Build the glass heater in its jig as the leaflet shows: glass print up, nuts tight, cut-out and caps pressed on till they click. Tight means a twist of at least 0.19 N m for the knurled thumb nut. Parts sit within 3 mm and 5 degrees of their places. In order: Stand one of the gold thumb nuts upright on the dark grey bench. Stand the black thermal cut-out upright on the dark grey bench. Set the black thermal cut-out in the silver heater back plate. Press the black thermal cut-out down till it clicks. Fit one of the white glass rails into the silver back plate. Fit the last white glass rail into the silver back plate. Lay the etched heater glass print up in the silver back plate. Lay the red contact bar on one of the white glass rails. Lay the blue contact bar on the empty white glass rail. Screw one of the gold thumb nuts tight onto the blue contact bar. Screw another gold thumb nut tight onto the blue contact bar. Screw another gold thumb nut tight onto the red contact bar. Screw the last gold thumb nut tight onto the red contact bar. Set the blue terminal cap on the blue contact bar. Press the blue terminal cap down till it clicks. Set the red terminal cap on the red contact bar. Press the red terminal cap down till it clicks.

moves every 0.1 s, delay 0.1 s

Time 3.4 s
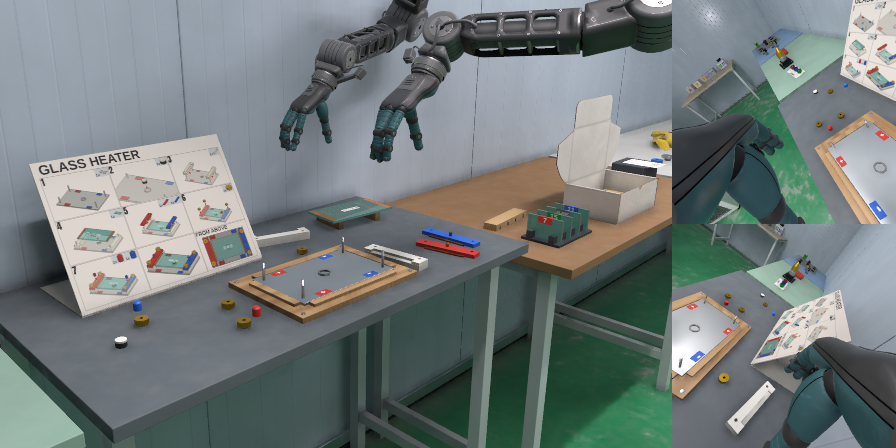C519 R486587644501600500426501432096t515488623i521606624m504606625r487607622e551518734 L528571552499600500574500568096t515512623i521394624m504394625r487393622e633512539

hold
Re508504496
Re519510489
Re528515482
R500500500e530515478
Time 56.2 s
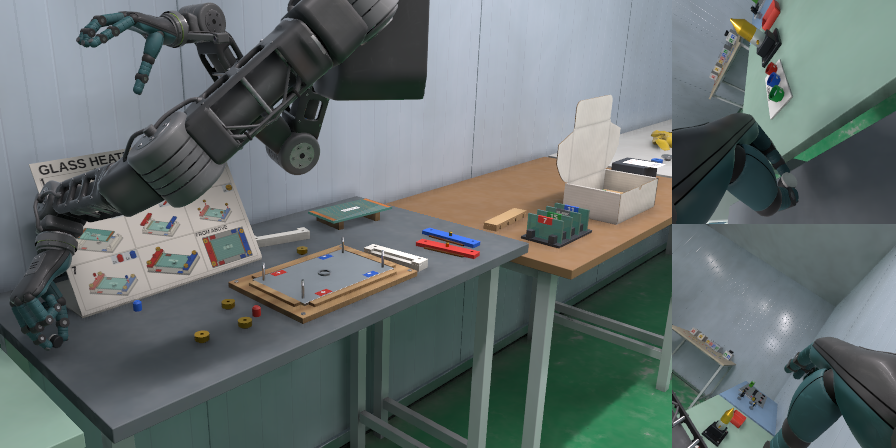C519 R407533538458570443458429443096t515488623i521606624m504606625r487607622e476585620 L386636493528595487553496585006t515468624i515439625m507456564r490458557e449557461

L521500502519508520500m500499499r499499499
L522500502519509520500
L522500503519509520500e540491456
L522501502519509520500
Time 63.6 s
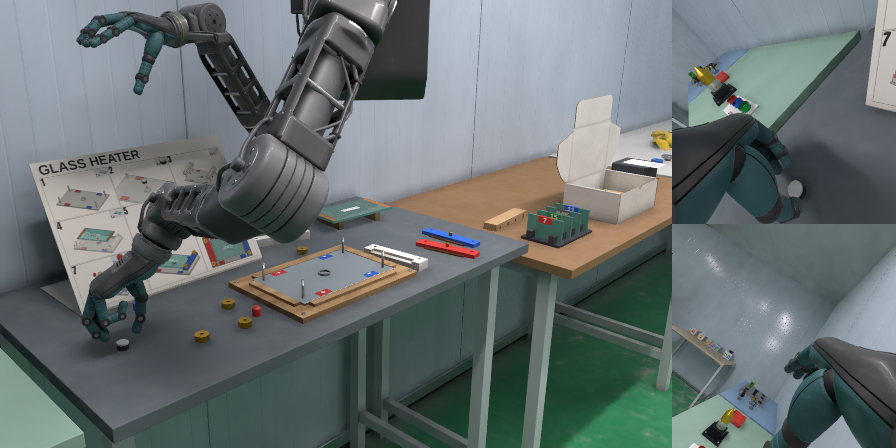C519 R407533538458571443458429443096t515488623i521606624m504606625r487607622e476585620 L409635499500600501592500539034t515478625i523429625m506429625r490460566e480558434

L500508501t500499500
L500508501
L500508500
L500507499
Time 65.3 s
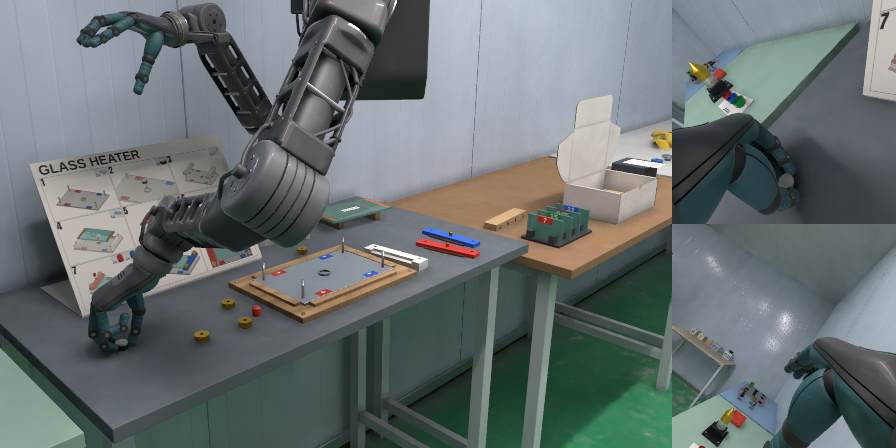C519 R407533538458571443458429443096t515488623i521606624m504606625r487607622e476585620 L409640499500600501592500539015t515469625i524440626m506439626r490460566e481560436

Lt501488496i499502498m500503498r500500497
Lt501490498
Li500505499m500505498r500500497
L500499500t501492498r500500497
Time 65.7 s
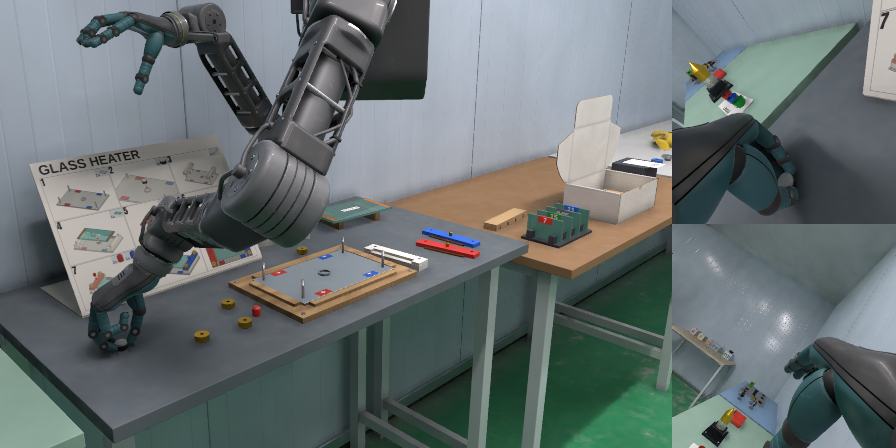C519 R407533538458571443458429443096t515488623i521606624m504606625r487607622e476585620 L409640499500600501592500539013t515467624i524440625m506438625r490460563e481560436

L500496500i499505499
L500492500r500500497
L500486500e497494495
L500478500r500499497e497491493
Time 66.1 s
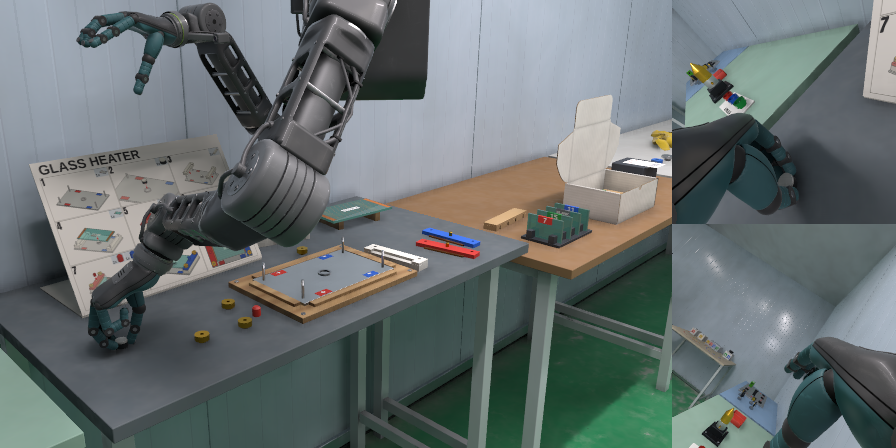C519 R407533538458571443458429443096t515488623i521606624m504606625r487607622e476585620 L409639499500600501592500539013t515468625i524440626m507439625r490460560e481560436

L500466499e498488491
L500457500e498486490
L500454500r500499499e497485490
L500458501e496487492
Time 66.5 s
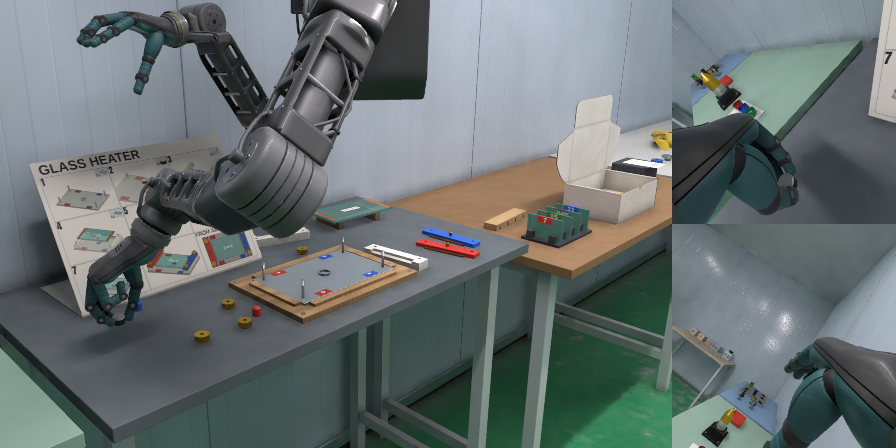C519 R407533538458570443458429443096t515488623i521606624m504606625r487607622e476585620 L409626499500600501592500539013t515468625i524440626m507439625r490459557e480555432

L499469500
L500481500
L500492500
hold
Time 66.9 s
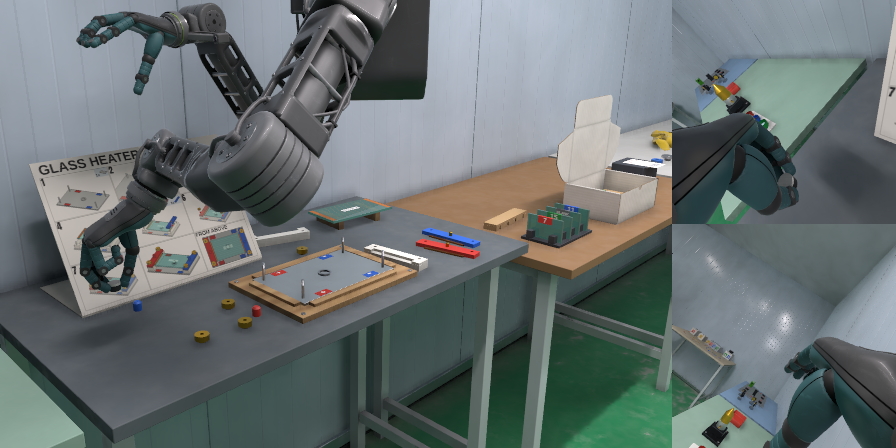C519 R407533538458571443458429443096t515488623i521606624m504606625r487607622e476585620 L409612499500600501592500539013t515468625i524441626m507439625r490458557e479551429

hold
L500500500
B497498501
B492494502
B485488504
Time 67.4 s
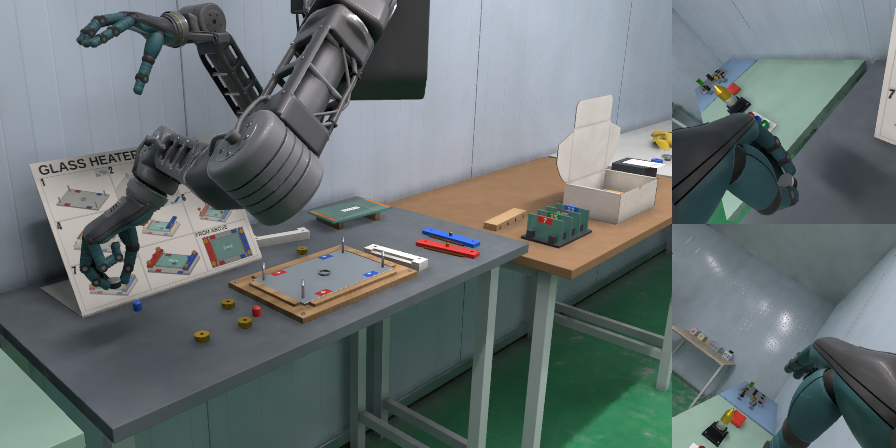C519 R407533538458570443458429443096t515488623i521606624m504606625r487607622e476585620 L409612499500600501592500539013t515468625i524440626m507439625r490458557e479551429

B478482505
B471476507
B465472509
B459468511
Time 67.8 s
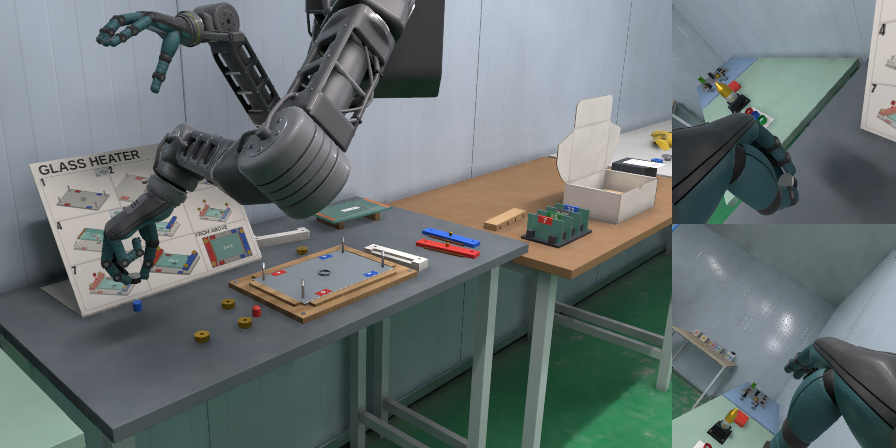C519 R417533545459570442459429443096t515488623i521606624m504606625r487607622e486585630 L420612506500600501592500540013t515468625i524440626m507439625r490458557e493551439

B454464512
B450460513
B446458513
B443457514
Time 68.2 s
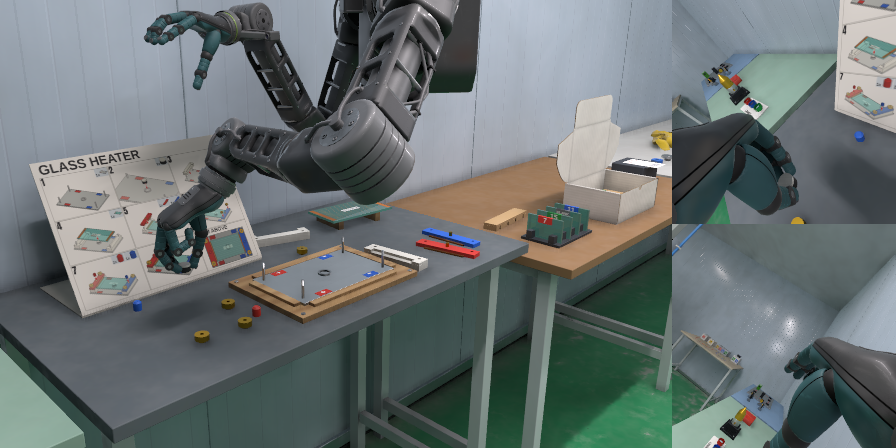C519 R433533556461571441461429441096t515488623i521606624m504606625r487607622e498585642 L437612517500600501590500543013t515468625i524440626m507439625r490458557e510551451

B440457514
B439457515
B440458515
B441459515
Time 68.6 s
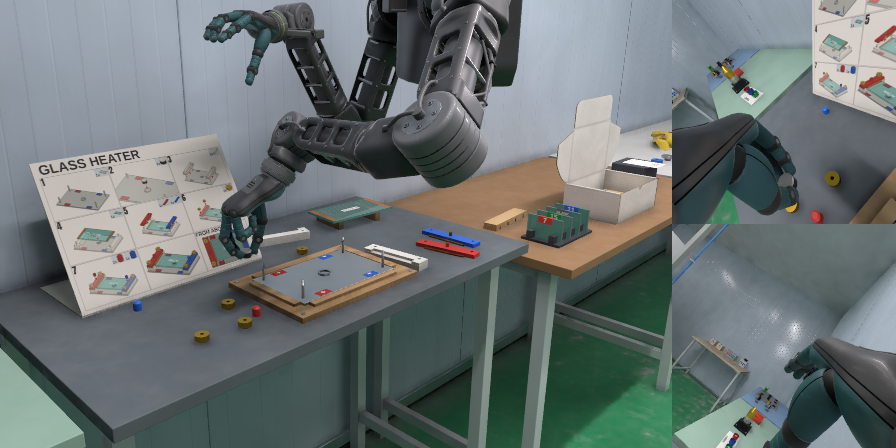C519 R456533573463571440463429440096t515488623i521606624m504606625r487607622e517585660 L462612534500600501588500547013t515468625i524440626m507439625r490458557e537551470

B442461514
B445464513
B449468512
B454471511
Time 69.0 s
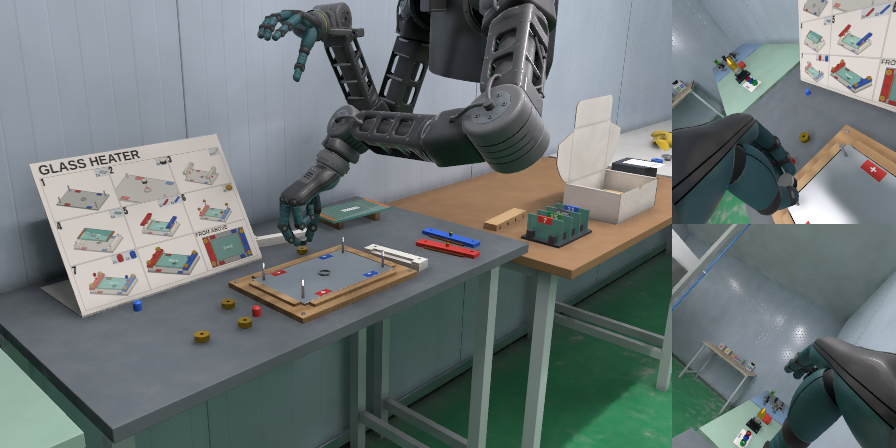C519 R481533590466571438466429438096t515488623i521606624m504606625r487607622e540585682 L488612552500600501586500551013t515468625i524440626m507439625r490458557e569551493

B460475509
B467480508
B474484506
B481489504
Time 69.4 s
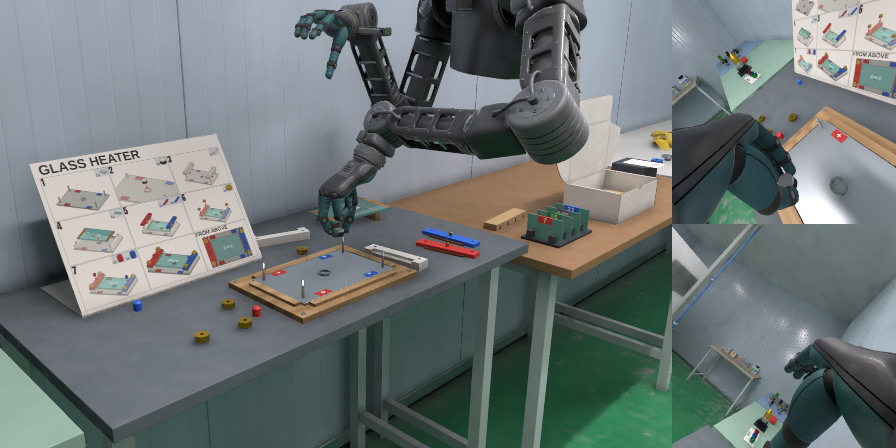C519 R494533599467571437467429437096t515488623i521606624m504606625r487607622e549585691 L502612561500600501585500553013t515468625i524440626m507439625r490458557e581551502

B488494502
hold
hold
hold
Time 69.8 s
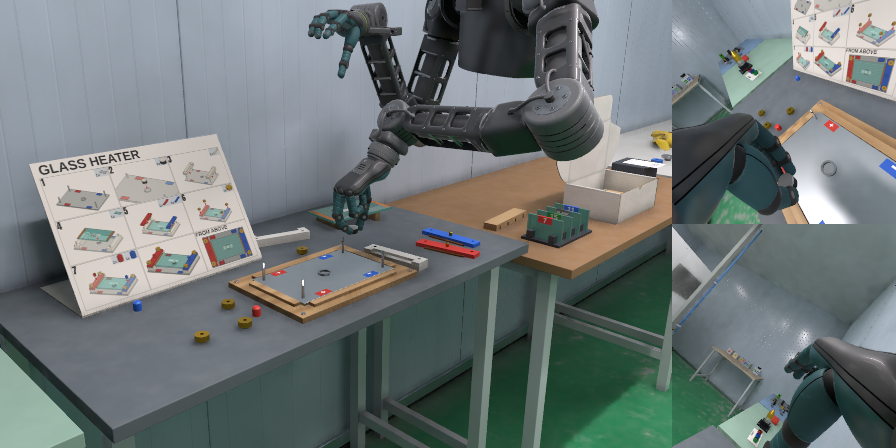C519 R499533603468571437468429437096t515488623i521606624m504606625r487607622e553585695 L508612564500600501585500553013t515468625i524441626m507439625r490458557e587551507

hold
hold
hold
L492502502500501500500
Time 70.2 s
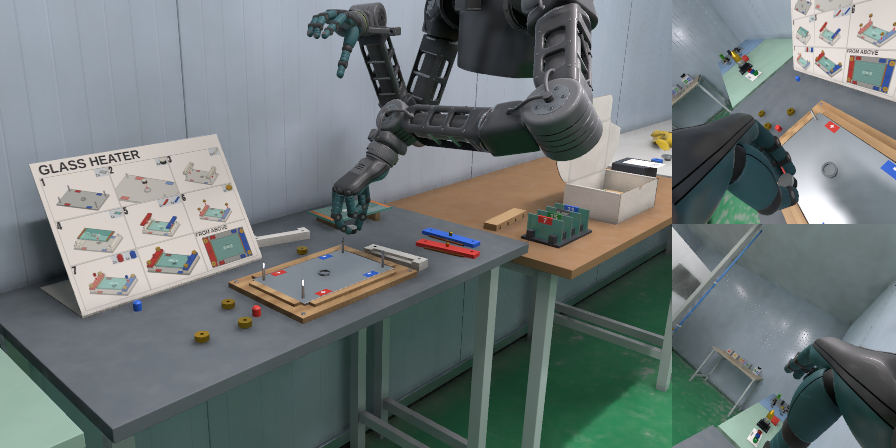C519 R498533602468571437468429437096t515488623i521606624m504606625r487607622e553585695 L507612564500600501585500553013t515468625i524440626m507439625r490458557e587551507

L484507505500503500500
L474516509500505500500
L470525510500506500500
L475534508500507501500
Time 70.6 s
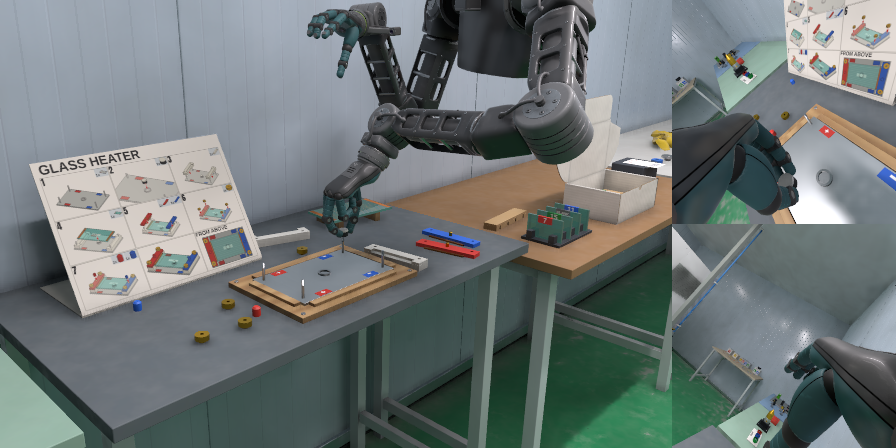C519 R498533602468571437468429437096t515488623i521606624m504606625r487607622e553585695 L501615566500600501587500550013t515468625i524440626m507439625r490458557e583554509

L484538505500507501500t501490497r500499499
L494532502t501489497i499505498m499506498
L498522500500502500500t501488497i499506498e498504504
L499510500t501490497i499505498m500505498
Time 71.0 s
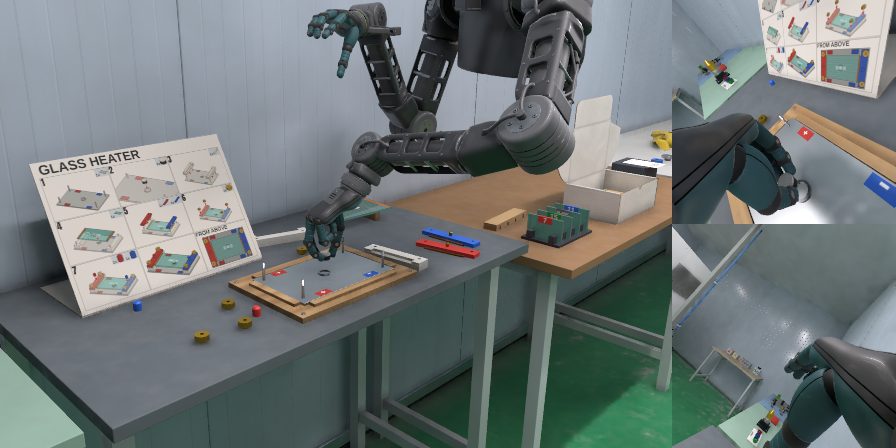C519 R499533602468571437468429437096t515488623i521606624m504606625r487607622e553585695 L494629568500600500590500543013t515467624i524440626m506439625r490457556e580559515

Lt501492498i500504499m500504498
L500500500
hold
hold
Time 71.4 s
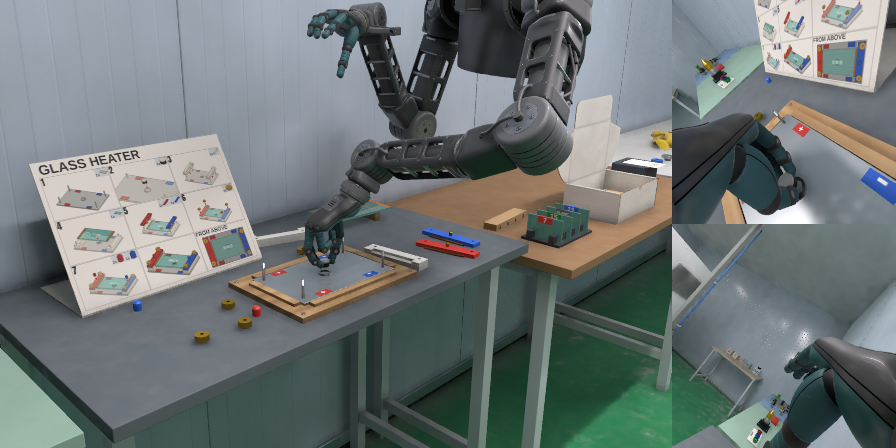C519 R499533602468571437468429437096t515488623i521606624m504606625r487607622e553585695 L494632569500600500591500542013t516468625i524440626m506439625r490457556e579559515

L500504500
L501508500
L501510500
L500508500500500501500
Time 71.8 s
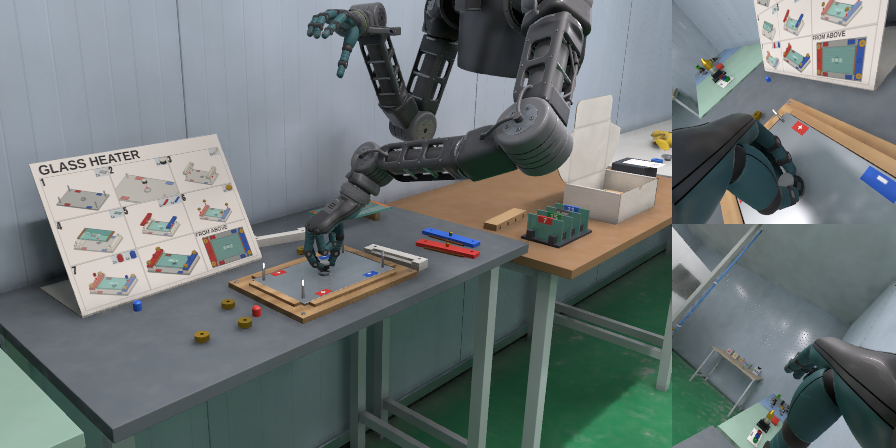C519 R498533602468570437468429437096t515488623i521606624m504606625r487607622e553585695 L494633569500600501591500542013t516468625i524441626m506439625r490457556e579560516

L500505500
hold
Lt500490497
Lt500489497i498505498m500505499
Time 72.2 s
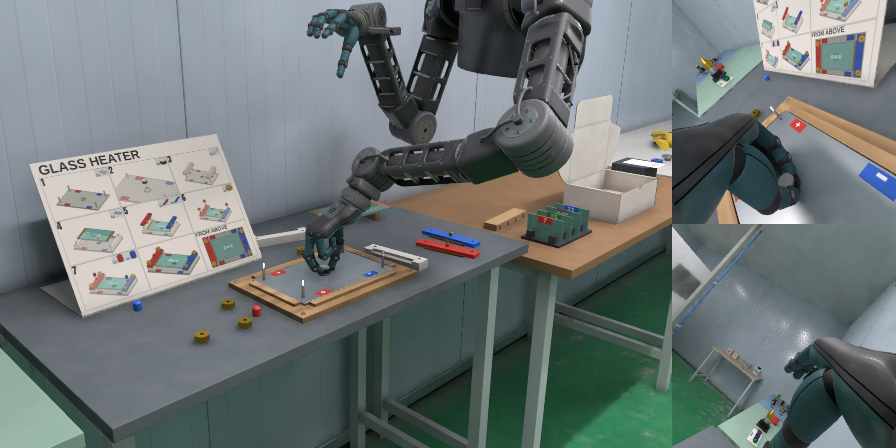C519 R498533602468570437468429437096t515488623i521606624m504606625r487607622e553585695 L493635568498600500591501542012t516468625i524441626m506440625r490457556e580560516

Lt500491498i499504499m500504499
Lt500497500i500501500m500501500
Lt500501500i501499500m500499500
Lt500503500i500497500m500496500
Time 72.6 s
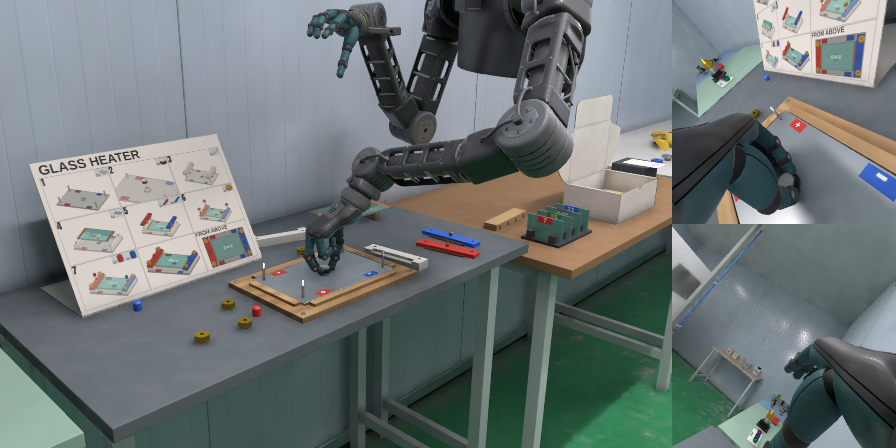C519 R498533602468570437468429437096t515488623i521606624m504606625r487607622e553585695 L493635568498600500591501542013t516468625i524441626m506440625r490457556e580560516

Lt500504499i500495500m500495500
hold
Li500498500
Lm500497501
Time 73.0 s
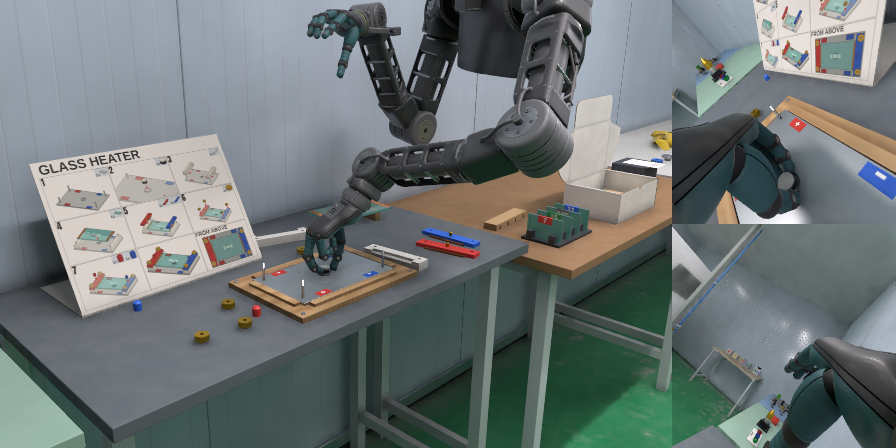C519 R499533602468571437468429437096t515488623i521606624m504606625r487607622e553585695 L494635568499600500591501542020t516472624i524436626m506437624r490457556e580560516

L500499500m500496501
L502494499499500503500
L503488499497500507500
L505485498496500509500t500499501i500499500m500501501r500501504
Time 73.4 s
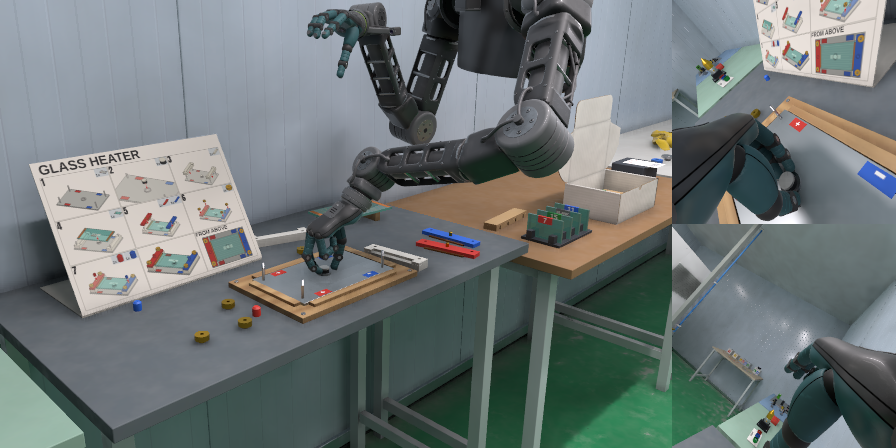C519 R498533602468571437468429437096t515488623i521606624m504606625r487607622e553585695 L494634568497600500591502542023t516473624i524436626m506434625r490457556e580560516

L504486499496500508500r500501505
L502491499497500505500t499499500r500501505
Lr500501505
Li499500500r500501505
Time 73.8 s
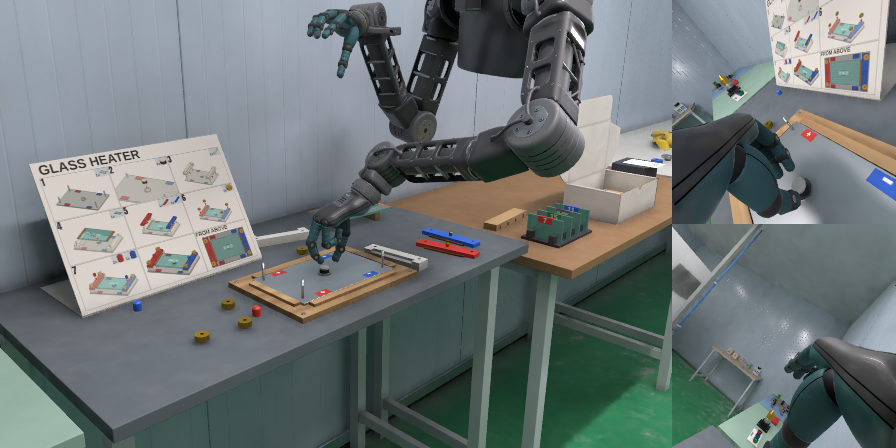C519 R499533602468570437468429437096t515488623i521606624m504606625r487607622e553585695 L495629568487599495590514541022t516472625i524435626m506434626r490458560e583560514

Lr500501504
Li500499500
Lt515494500i501487501m501495501r500501502
Lt539477492i503463498m501472505r500501516
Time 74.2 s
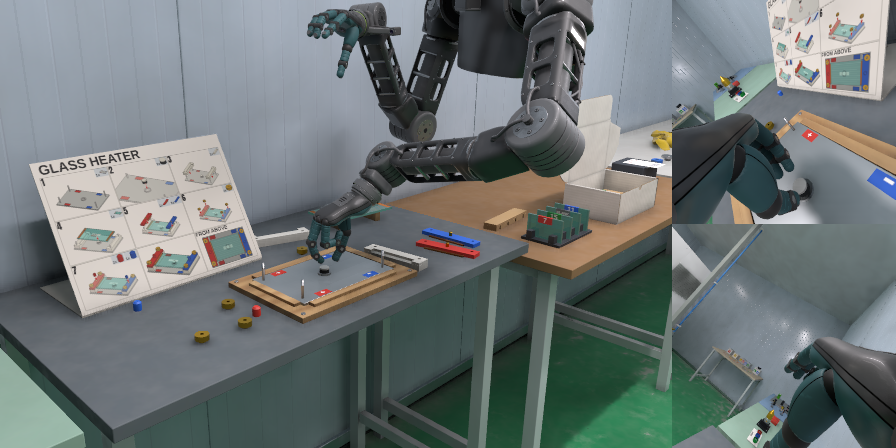C519 R499533602468571437468429437096t515488623i521606624m504606625r487607622e553585695 L495629568487599495590514542022t515472624i524434626m506434626r490460566e583560514

Lt549458477i503438483m500439496r497475548
Lt535445461i502441474m498429481r493423547
Lt503444456i500461475m497443472r493402517
Lt491465470m498471479r496425486
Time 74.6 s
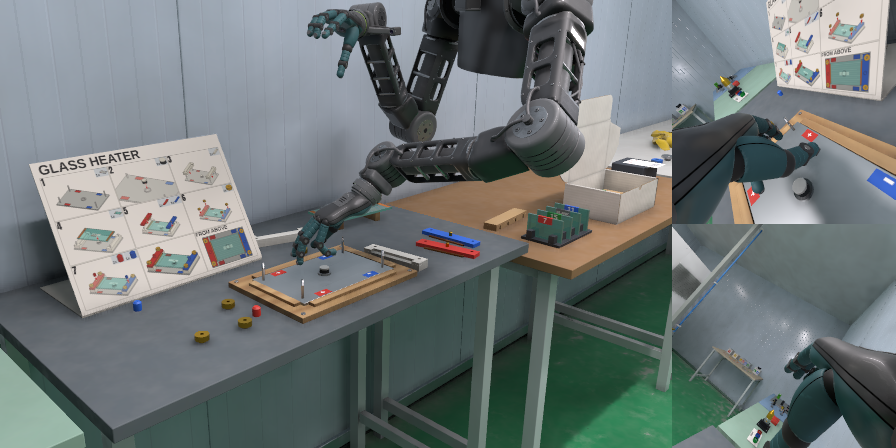C519 R499533602468571437468429437096t515488623i521606624m504606625r487607622e553585695 L495629568487599495590514542042t568433604i527374613m506376624r487434616e583560514

Lt493487489i499496497m499494495r499469482
Lt500503503i496511511m500508507r500492493
Lt498515511i491540526m499545522r501518511
Lt486528514i491571527m500589504r504570513
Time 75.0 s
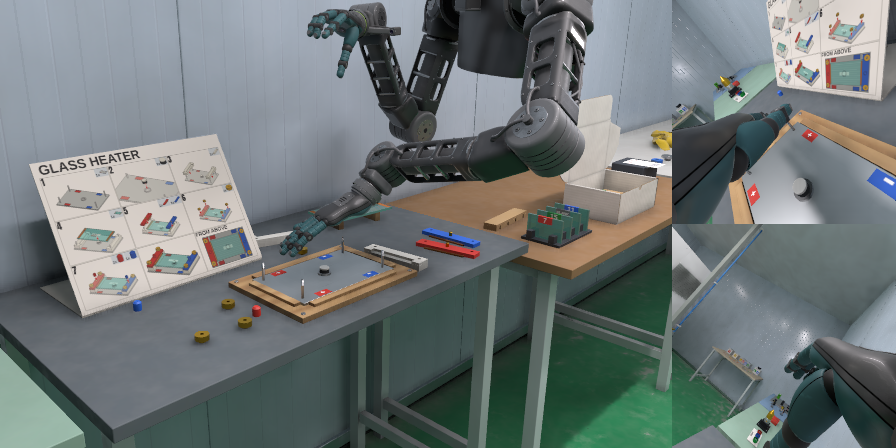C519 R499533602468571437468429437096t515488623i521606624m504606625r487607622e553585695 L495629568487599495590514542029t562400576i525361602m504352608r483360603e583560514

Lt474539507i496577513m502592465r507595479
Lt467541495i499551501m503557449r506573453
Lr504529453
Lt487515494r501504478
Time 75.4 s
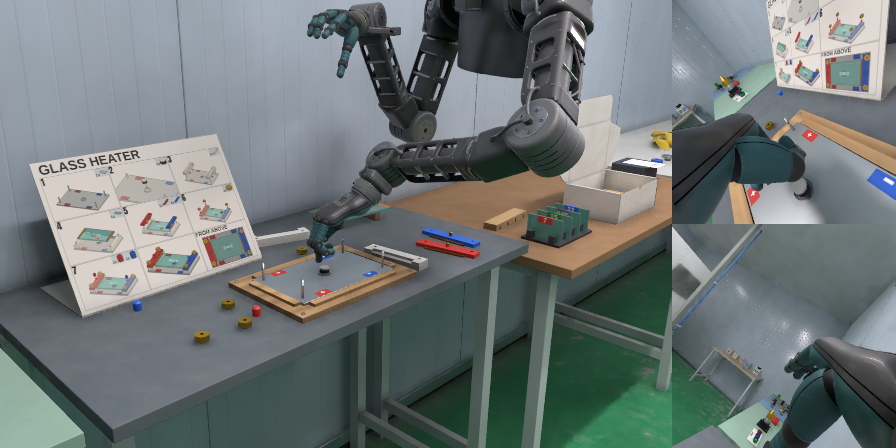C519 R499533602468571437468429437096t515488623i521606624m504606625r487607622e553585695 L495629568487599495590514542000t536439587i517443627m506454587r489456589e583560514

Lt493506498i500503499m500501497r500500492
Lt497502499i500503499
L500503500t498502499i501504499
L500506501
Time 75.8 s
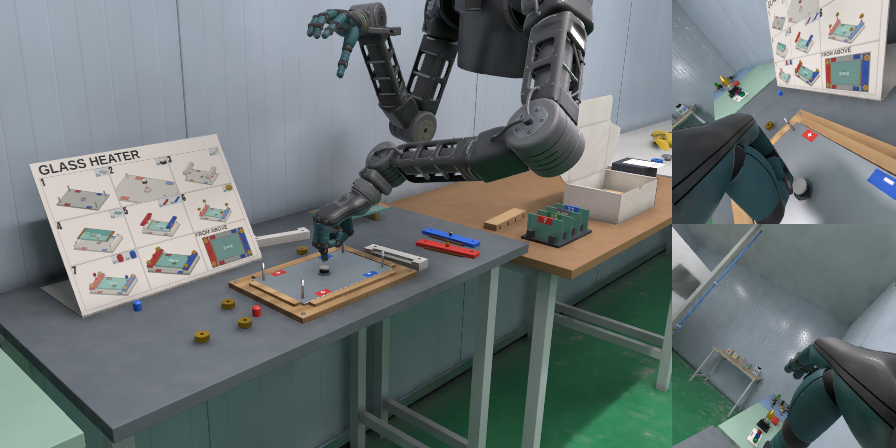C519 R499533602468571437468429437096t515488623i521606624m504606625r487607622e553585695 L495629568487599495590514542000t522455581i517450625m506456575r490460566e583560514

L500507501
L499506501i500501500
L499506500
L500507500
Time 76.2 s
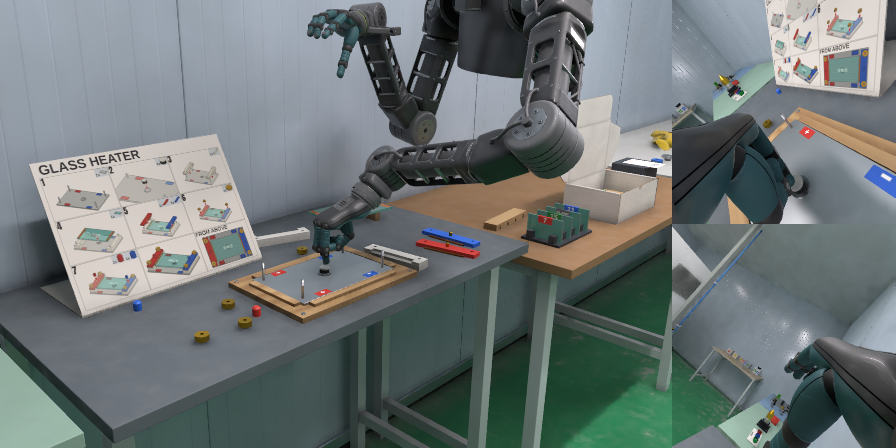C519 R499533602468571437468429437096t515488623i521606624m504606625r487607622e553585695 L495631568487599495590514542000t522456580i518452625m506457575r490460566e583561515

L501508500
L502510501e499500501
L504514501
L505517501
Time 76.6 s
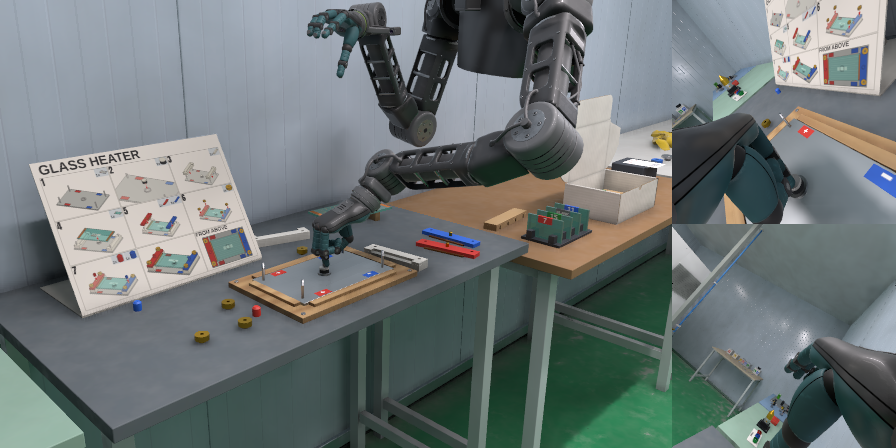C519 R498532602468570437468429437096t515488623i521606624m504606625r487607622e553585695 L494633568486599495590515541000t522456580i518455624m506457575r490460566e583561516

L506519503i499497501
L507521503i499497501
L508522502
L508522501i499495502
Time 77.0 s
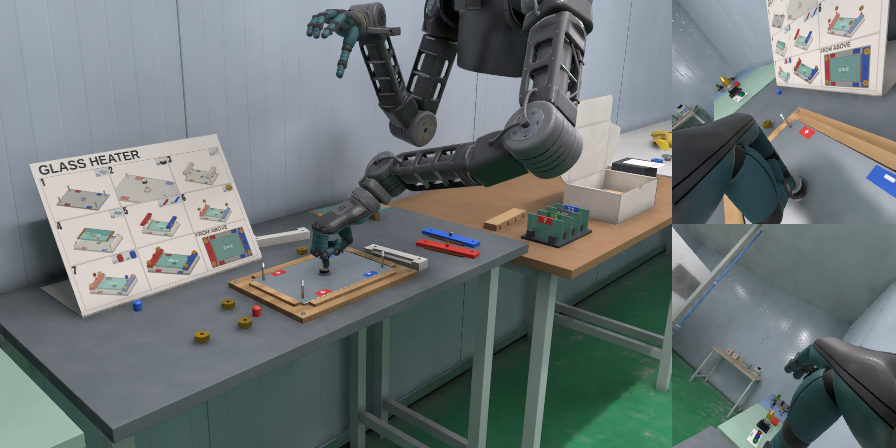C519 R498533602468570437468429437096t515488623i521606624m504606625r487607622e553585695 L494633567484599495589517542000t521457581i518458623m506457575r490460566e583561516

L508522502i499494502
L506521504i499493503
L507521506i498491503
L507522508i498490503
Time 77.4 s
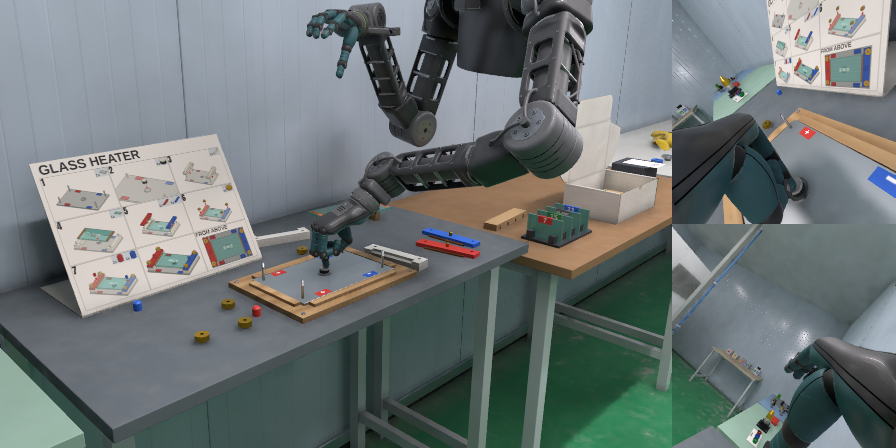C519 R498533602468570437468429437096t515488623i521606624m504606625r487607622e553585695 L493633567484599495589516542000t521457581i519460622m506457575r490460566e583561516

L510522508i498488504
L512522507i497486505
Li497486505
Li497486505
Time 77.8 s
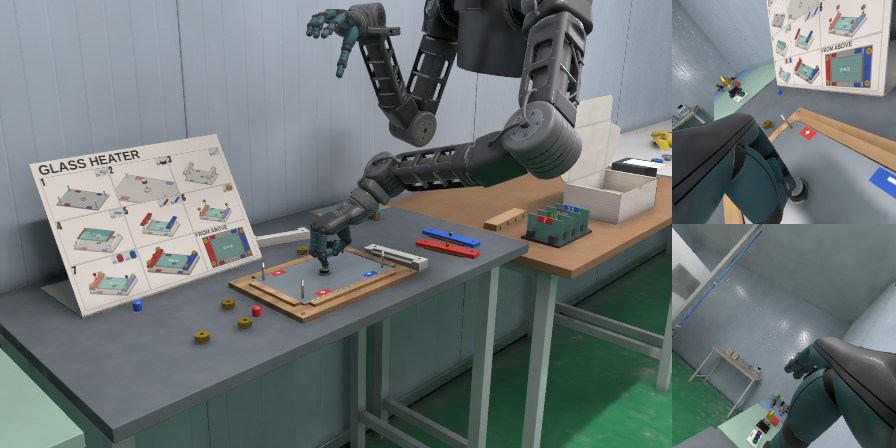C519 R498532602468570437468429437096t515488623i521606624m504606625r487607622e553585695 L493633567484599495589517542000t522456580i518458622m506457575r490460566e583561516

Li497485505
Li497484505
L509522505
L507515504i497484505
L505508503i497485505
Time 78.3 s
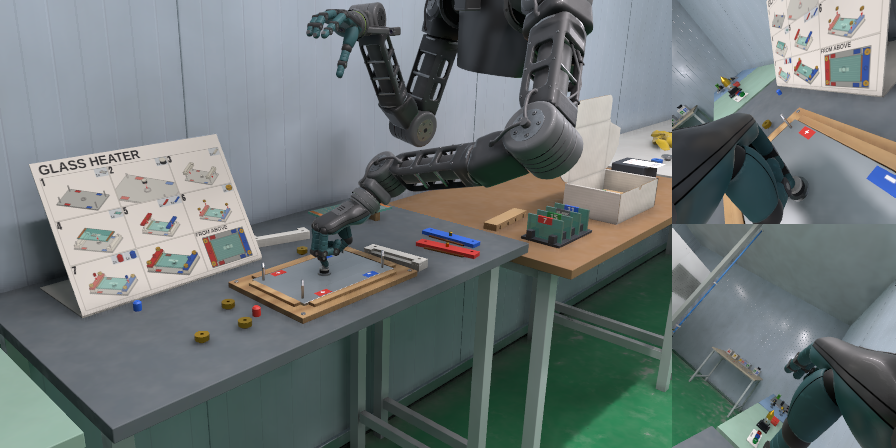C519 R498533602468570437468429437096t515488623i521606624m504606625r487607622e553585695 L494633567484599495589517542000t522456580i518456622m506457575r490460566e583561516

L503501502i497484505
L502494501
L500490499i498491503
L499488499i500503500
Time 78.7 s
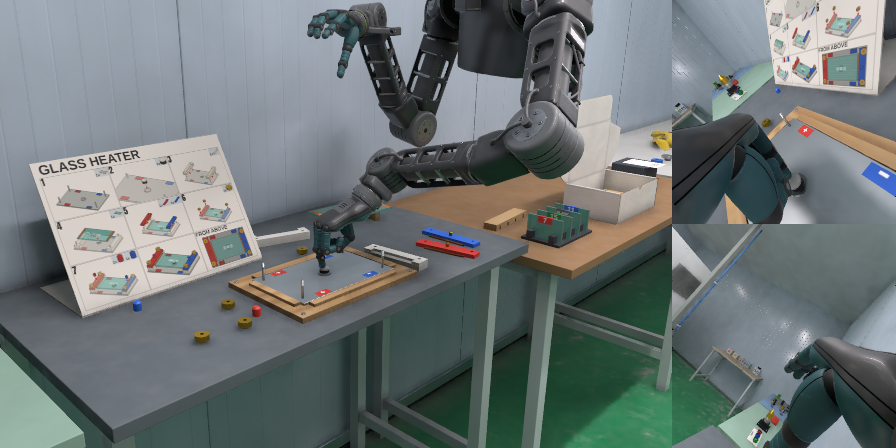C519 R499533603468571437468429437096t515488623i521606624m504606625r487607622e553585695 L495632568487599495590514542000t522456580i515440627m506457575r490460566e584561515

L500493499i501508498
L500497500
Li501505499
Li501504499
